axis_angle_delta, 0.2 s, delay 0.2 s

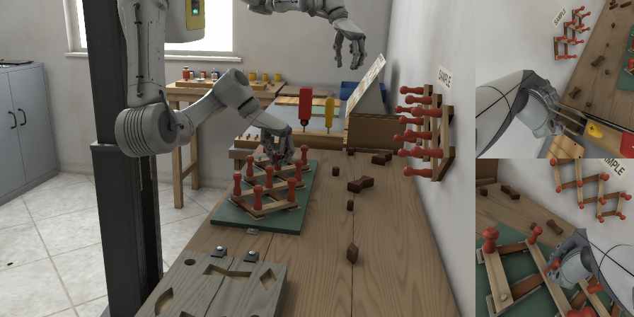R 362 -111 890, 8 4 -100, 96 -26 7, 4, tips 17 40 133, 25 58 134, 6 61 133, -11 47 60. L 560 249 1108, 0 0 -100, -71 71 0, 46, tips 13 -20 134, 26 -82 135, 6 -81 135, -11 -43 71. Camera 413 -1218 1275, -14 94 -33, 99 14 0

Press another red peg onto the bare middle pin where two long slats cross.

right position: 0.0 0.0 -0.8; rotation: 0.10 0.99 0.11 0.9; gripper: 0.0; thumb: 0.0 0.5 -0.1; index: 0.0 -0.2 0.0; middle: 0.0 -0.2 0.0; ring: 0.0 0.0 0.0
left position: 0.2 0.0 0.0; rotation: 0.28 0.96 -0.04 0.1; gripper: 4.5; thumb: 0.0 0.0 0.0; index: 0.0 0.0 0.0; middle: 0.0 0.0 0.0; ring: 0.0 0.0 -0.1
